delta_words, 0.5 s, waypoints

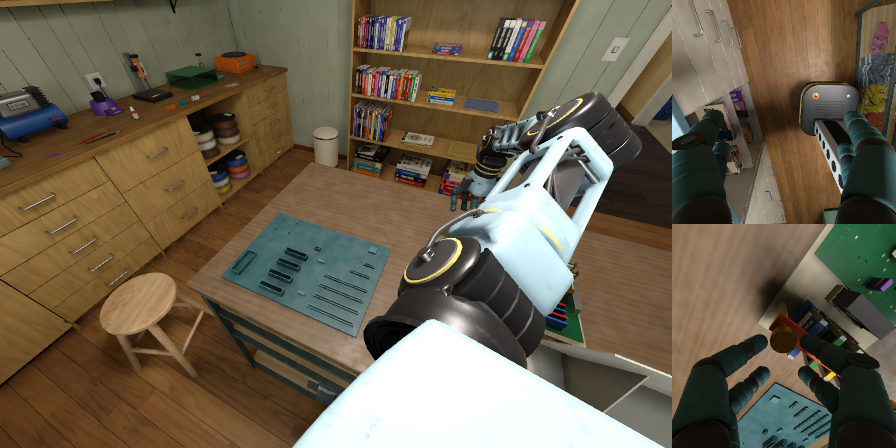R 379 503 569, -8 100 -2, 21 -1 -98, 30, tips 19 -23 131, 19 23 131, -19 23 131, -19 -23 131. L -409 430 -232, 0 100 0, 58 0 82, 112, tips 19 66 131, 19 -66 131, -19 -66 131, -19 66 131. Base. Head -55 44. Camera 660, 0 70 72, 100 0 0

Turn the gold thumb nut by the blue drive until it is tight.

R right 16 up 1 near 14 ccw 73 tipleft 1 open 1t500500500i500500500m500500500r500502500 L right 0 tipaway 0 B500500500
